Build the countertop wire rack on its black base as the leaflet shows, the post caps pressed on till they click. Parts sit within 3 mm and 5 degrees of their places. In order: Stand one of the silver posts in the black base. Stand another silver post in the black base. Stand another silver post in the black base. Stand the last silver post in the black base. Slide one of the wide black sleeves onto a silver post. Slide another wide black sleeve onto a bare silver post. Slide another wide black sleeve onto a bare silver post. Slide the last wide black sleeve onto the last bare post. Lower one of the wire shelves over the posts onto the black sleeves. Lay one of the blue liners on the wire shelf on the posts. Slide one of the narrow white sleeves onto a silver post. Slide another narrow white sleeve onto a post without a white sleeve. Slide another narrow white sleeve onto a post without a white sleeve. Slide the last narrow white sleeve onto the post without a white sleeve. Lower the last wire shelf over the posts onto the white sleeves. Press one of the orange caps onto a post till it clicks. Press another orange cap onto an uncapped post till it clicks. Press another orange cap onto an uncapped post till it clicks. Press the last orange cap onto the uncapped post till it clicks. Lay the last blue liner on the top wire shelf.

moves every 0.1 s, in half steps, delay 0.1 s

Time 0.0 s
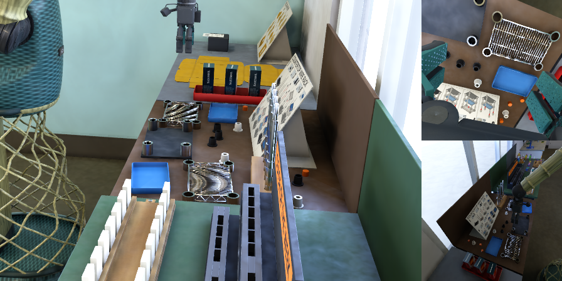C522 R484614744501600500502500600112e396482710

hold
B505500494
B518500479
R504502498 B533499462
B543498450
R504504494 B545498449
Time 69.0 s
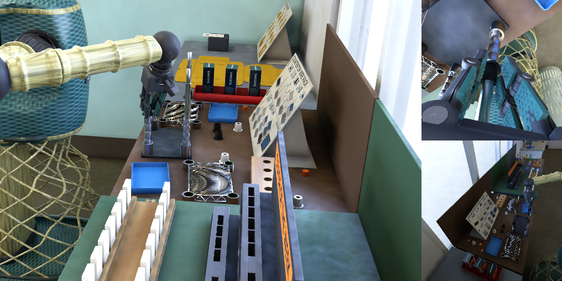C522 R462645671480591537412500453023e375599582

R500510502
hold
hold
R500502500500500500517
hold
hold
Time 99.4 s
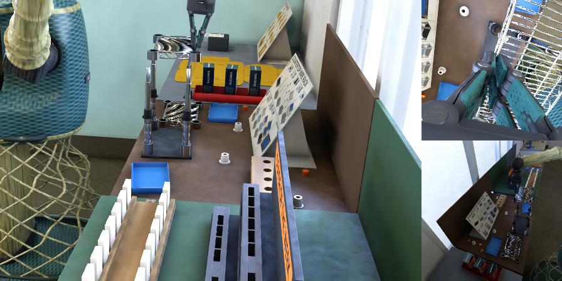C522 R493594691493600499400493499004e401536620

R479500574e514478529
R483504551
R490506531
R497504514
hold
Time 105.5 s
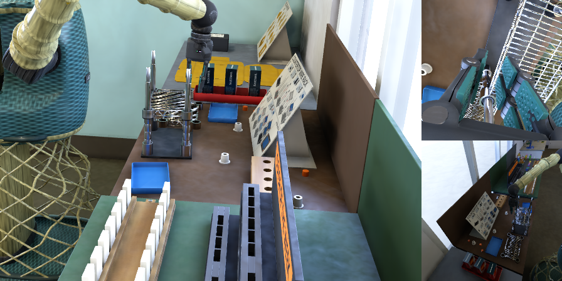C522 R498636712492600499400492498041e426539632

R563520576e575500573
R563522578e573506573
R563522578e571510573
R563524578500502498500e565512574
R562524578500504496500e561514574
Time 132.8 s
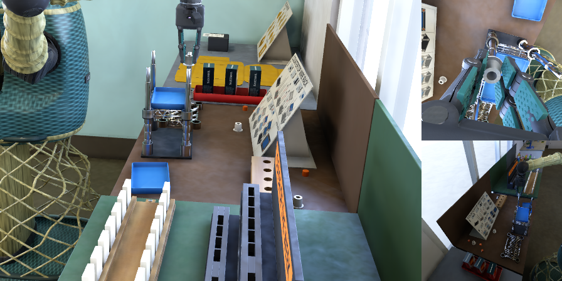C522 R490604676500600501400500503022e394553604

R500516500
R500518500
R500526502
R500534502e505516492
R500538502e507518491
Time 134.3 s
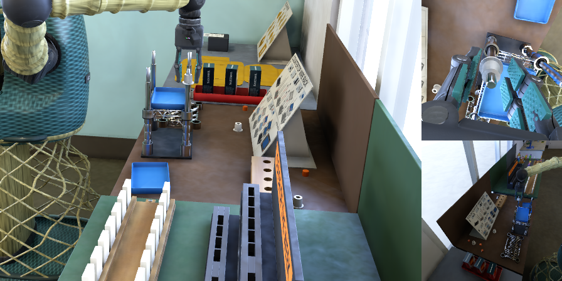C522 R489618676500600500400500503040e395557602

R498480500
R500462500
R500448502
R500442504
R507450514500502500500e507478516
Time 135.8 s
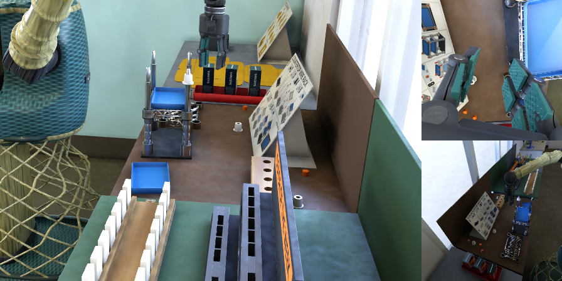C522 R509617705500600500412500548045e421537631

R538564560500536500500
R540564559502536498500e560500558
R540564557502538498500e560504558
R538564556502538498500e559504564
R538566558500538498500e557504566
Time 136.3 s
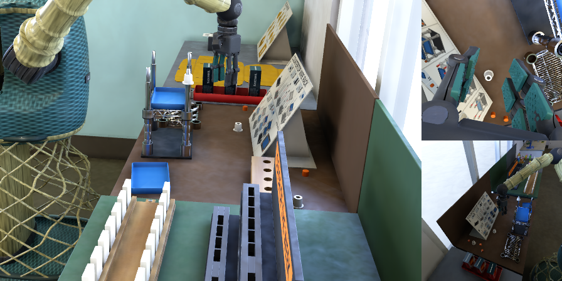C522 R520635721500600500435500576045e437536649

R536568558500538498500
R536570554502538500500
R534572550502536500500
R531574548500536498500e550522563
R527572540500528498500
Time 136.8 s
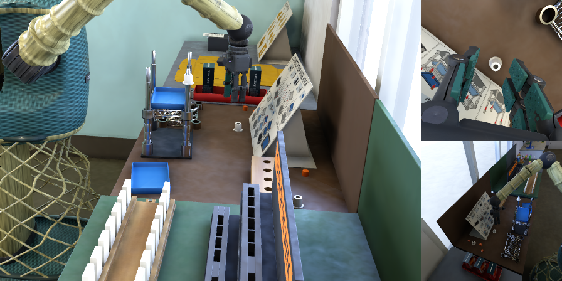C522 R530654736500600500465500594045e453540668

R520566529502520498500
R511552515
R504534506500504498500
R502516502
hold
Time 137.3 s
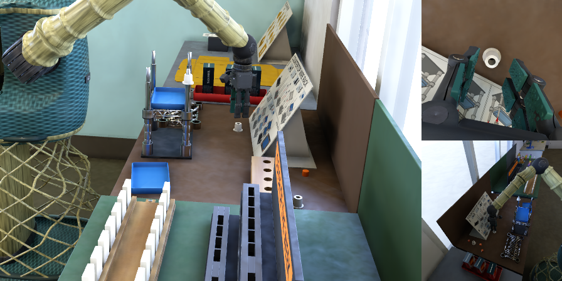C522 R534668742500600499477501597045e459544676

hold
hold
R498514500
R498530500
R498542500e516522501
R498544500
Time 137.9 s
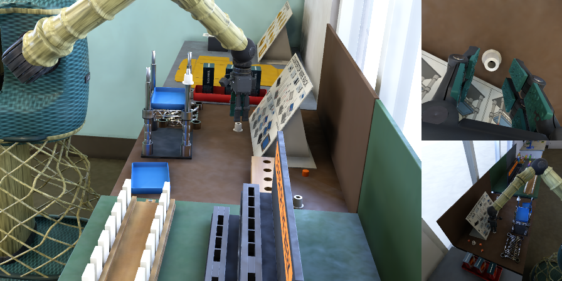C522 R534672742501600500477501597045e461547676

R498536500
R500522500
R500510500
hold
hold
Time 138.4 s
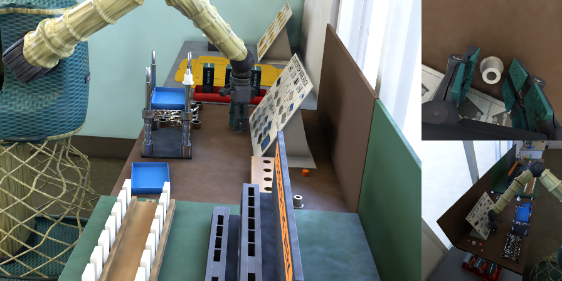C522 R534679742501600500477501597045e464549677

R500500500500500500471
hold
hold
hold
R498498502
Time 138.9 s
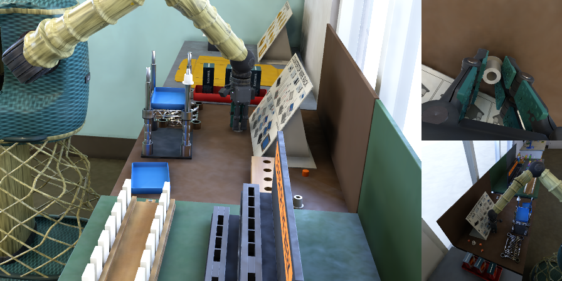C522 R534679741501600500477501597022e464549677

hold
R500490500500500500492
R498476500
R492456499
R484434497e471468480
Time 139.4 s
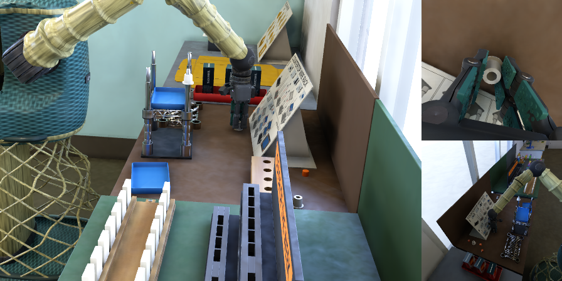C522 R534676741501600500477501597022e461546676

R478416494
R473410490
R467408490
R463410491e446458470
R459412487e446462466
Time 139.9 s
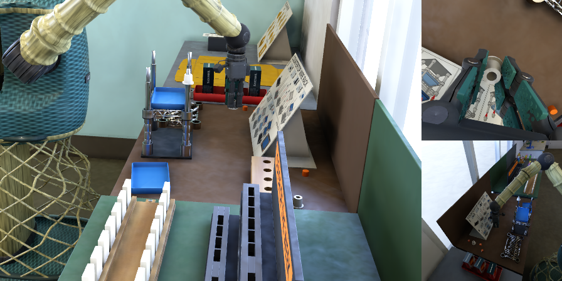C522 R527652739501600500477500597022e447533669

R455414485e442462468
R453412487e440462470
R453414487e440464472
R453414487e438468472
R453416487
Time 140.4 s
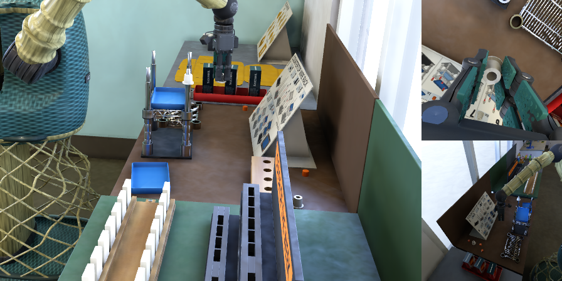C522 R514629735501600500477500597022e430523660

R451414485
R451416487
R453424487e446482474
R459438489
R467456490
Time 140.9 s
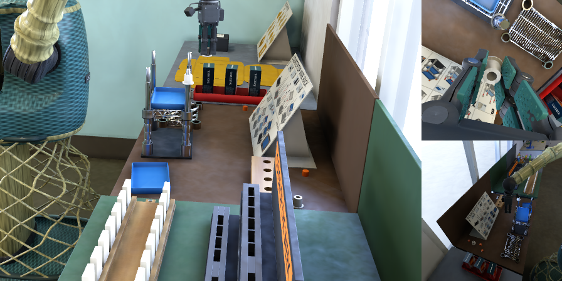C522 R501606732501600500477500597022e414517653

R476472494
R484488497
R494496500
hold
hold
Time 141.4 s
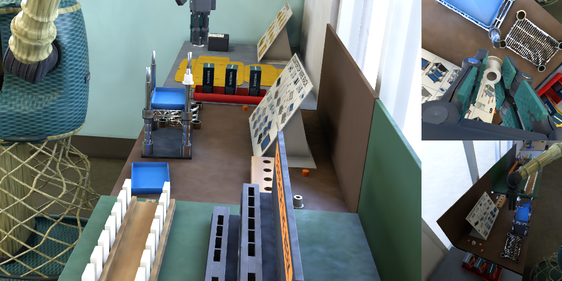C522 R496601730501600500477500597022e410515652

hold
R486504497
R471510492
R465512492
R472512494
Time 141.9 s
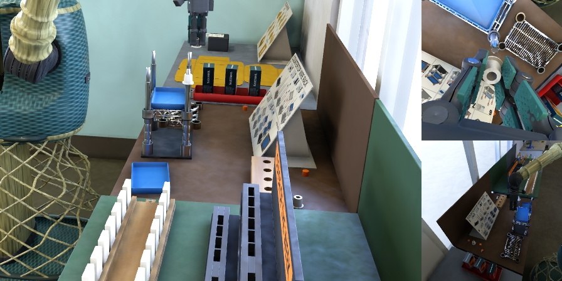C522 R492603729501600500477500597022e406515650

R484514497e497506488
R494516498
R498518498
R500518500
R500526502
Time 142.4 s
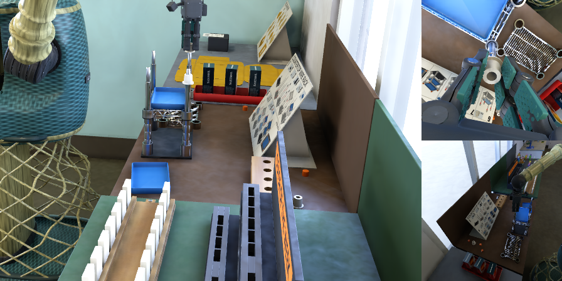C522 R489607729500600500477500597022e407516648

R500536502
R500538500
R500534500
R500526502
R500518502
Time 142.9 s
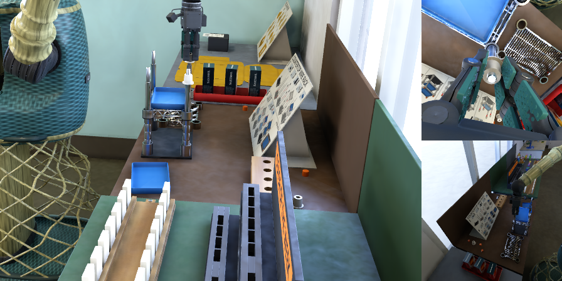C522 R489616729501600500477500597022e410517649

R500510500e508506493
Re504506494
hold
hold
R498502502500500500518
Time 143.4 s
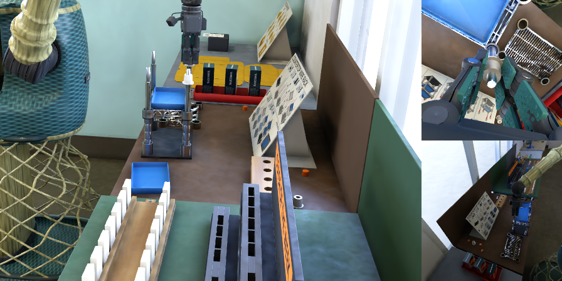C522 R489618729501600500477500597022e410518649

hold
hold
R500500500
R500496500
R500482500
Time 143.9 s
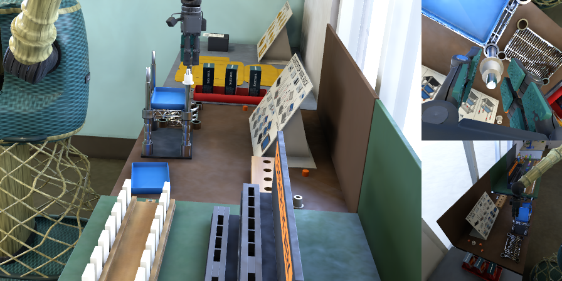C522 R489618729501600500477500597040e410518649

R500466502
R498450502
R500444502
R508452503e494496500
R521468509500500500505
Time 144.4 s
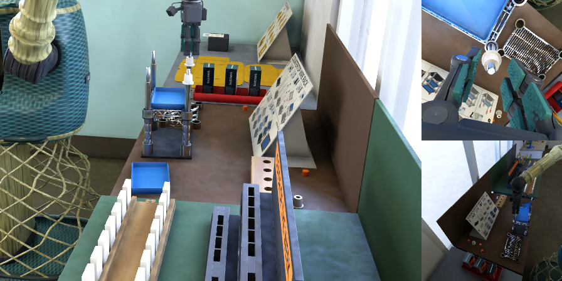C522 R489607729501600500477500597040e406516649

R544490521
R564502534
R575516547e572508553
R580528553e578514559
R578538555e578518563
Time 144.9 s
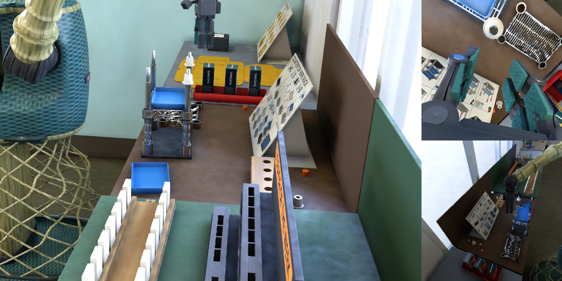C522 R504606737500600500477500597045e421517661

R574544559e577522565
R570548561e575524565
R566550562e571528563
R565552564e569532565
R565554564e567538566
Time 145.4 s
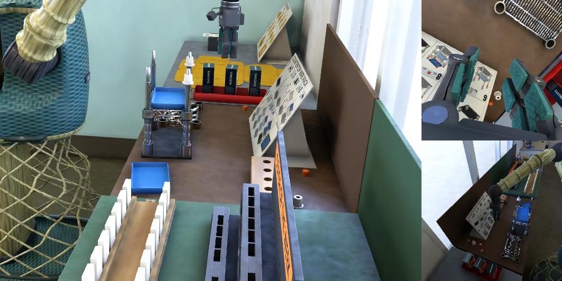C522 R522617751500600500477500597045e438523675

R563556564e565540564
R560558562e563544564
R560558560e561548564
R560560560e559552564
R560562560e557556564
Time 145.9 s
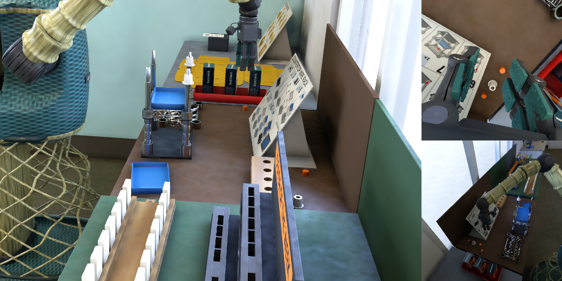C522 R541634770500600500477500597045e459537697

R560564558e552560563
R562564554e550564563
R564566550e548570561
R565570542e548576555
R562572530
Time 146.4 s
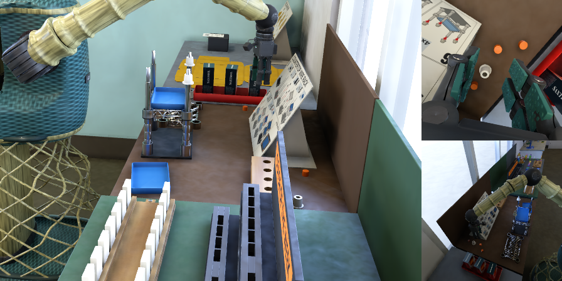C522 R558651785500600500477500597045e473556714

R555566512500500498500
R546556499
R530542494
R514530493
R504514496
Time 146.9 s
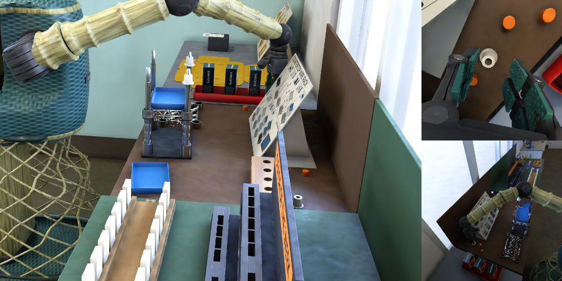C522 R570667787500600500477500597045e479570720

hold
hold
R500500500
R500502500
R500514498
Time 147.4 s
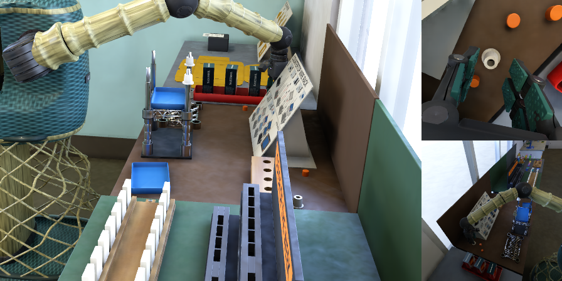C522 R571668787501600500477500597045e480570720

R500528498
R500540498e510524497
R500542500
R500534500
R500522500
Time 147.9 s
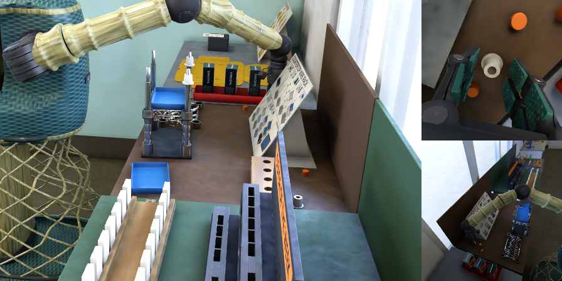C522 R571676786500600500477500597045e481574719

hold
R500504500
R500500500500500500471
hold
hold
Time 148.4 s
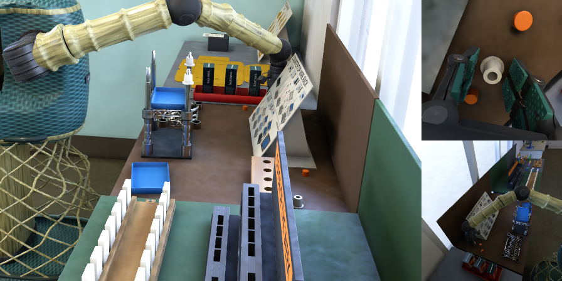C522 R571679786501600500477500597035e482576720

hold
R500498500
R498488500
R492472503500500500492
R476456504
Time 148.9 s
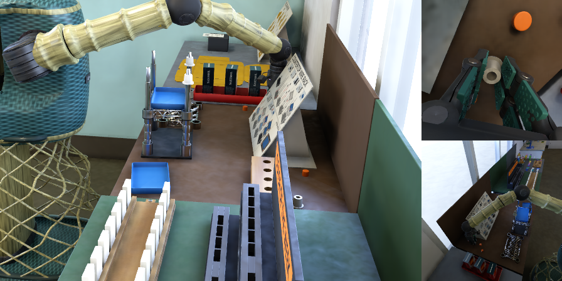C522 R570677786501600500477500597022e481574720

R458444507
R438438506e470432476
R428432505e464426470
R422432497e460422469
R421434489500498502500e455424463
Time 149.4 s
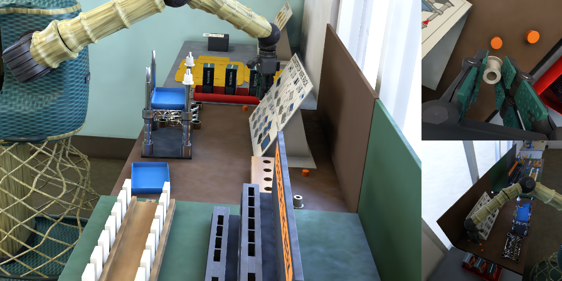C522 R558663788501600500477501597023e474559715

R420438477500492502500e455430453
R421444463500484502500e454438441
R423448453500476502500e453444431
R424448449500472502500e455452427
R426450449498470502500e453458425
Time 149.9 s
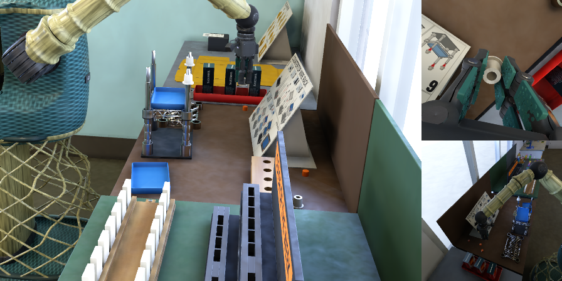C522 R534646779502600500464500593022e458536696

R426452449498470502500e453464425
R424450449500470502500
R424448449500470502500
R422450449498468502500
R422450451498468502500e447482423
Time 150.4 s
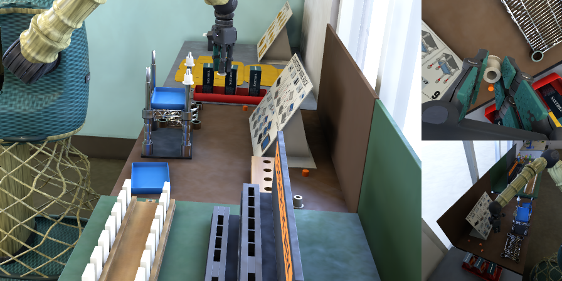C522 R516633766502600500442501581021e446528680

R423448453500470502500e446488421
R425448453500470502500e445490424
R423448453498470502500e443492426
R423450453498472502500
R423450455500480502500
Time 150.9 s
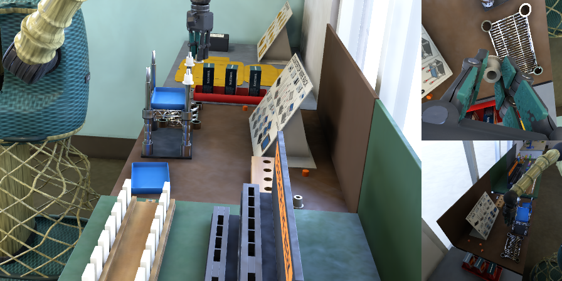C522 R492618752502600500419501559021e427524655

R423450453500490502500
R421450453498496502500e430498439
R423452455
R433460461
R444470468e460518449
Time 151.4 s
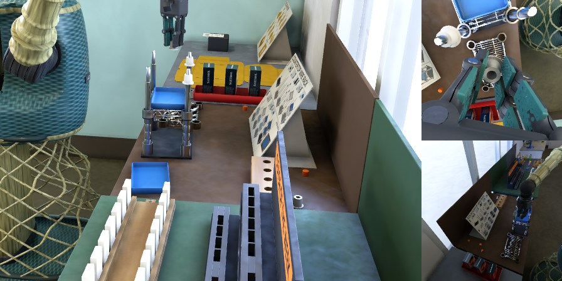C522 R471605740502600500415501553021e407523638

R460482477e487530453
R477492482e498526466
R489498491e501514482
hold
hold
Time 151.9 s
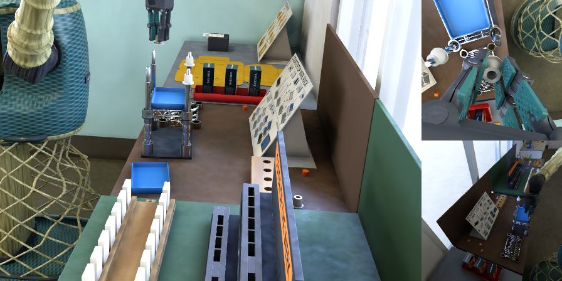C522 R463602735501600500415501553021e405528631

hold
R493504486
R484506473
R482510469
R484512475
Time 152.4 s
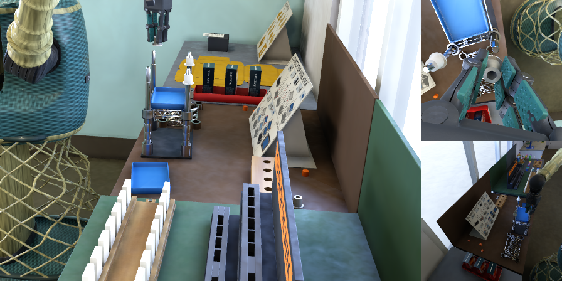C522 R461602732501600500415501553021e403529628

R491514489
R498512496
R500514500
R500518500
R500526500
